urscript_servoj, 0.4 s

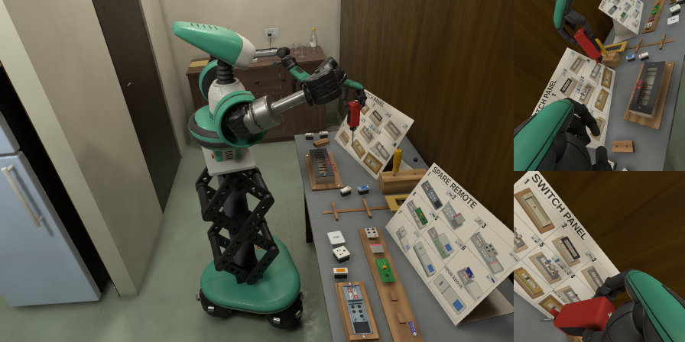R joints 118 24 -108 98 -109 78 -111, 537 -49 319, 3 -24 -97, 100 5 2, 36, tips 16 19 124, 23 70 125, 7 70 125, -10 43 55, -22 42 51. L joints 109 85 -100 120 108 -60 -23, 411 253 288, -1 0 -100, -58 82 1, 7, tips 17 -31 106, 18 -63 108, 7 -43 74, -10 -40 66, -21 -39 60. Torso joints 324. Base. Camera -162 -1321 993, 16 81 -56, 96 -26 -10
servoj([2.0602, 0.4171, -1.8909, 1.7076, -1.9067, 1.3557, -1.9340]) # right
rq_move(160) # right
set_thumb([0.016, 0.019, 0.124]) # right
set_index([0.023, 0.070, 0.125]) # right
set_middle([0.007, 0.070, 0.125]) # right
set_ring([-0.010, 0.043, 0.055]) # right
set_little([-0.022, 0.042, 0.051]) # right
servoj([1.8942, 1.4843, -1.7377, 2.0914, 1.8834, -1.0526, -0.3990]) # left
rq_move(236) # left
set_thumb([0.017, -0.031, 0.106]) # left
set_index([0.018, -0.063, 0.108]) # left
set_middle([0.007, -0.043, 0.074]) # left
set_ring([-0.010, -0.040, 0.066]) # left
set_little([-0.021, -0.039, 0.060]) # left
set_torso([0.324])
set_base([0.000, 0.000, 0.0000])

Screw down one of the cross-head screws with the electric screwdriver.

servoj([2.0716, 0.2490, -1.8210, 1.7997, -1.8890, 1.4100, -1.8131]) # right
rq_move(200) # right
set_thumb([0.018, 0.054, 0.113]) # right
set_index([0.021, 0.051, 0.119]) # right
set_middle([0.006, 0.052, 0.119]) # right
set_ring([-0.010, 0.043, 0.056]) # right
servoj([1.8938, 1.4854, -1.7382, 2.0926, 1.8827, -1.0517, -0.3992]) # left
set_middle([0.007, -0.044, 0.074]) # left
set_base([0.000, 0.000, -0.0001])
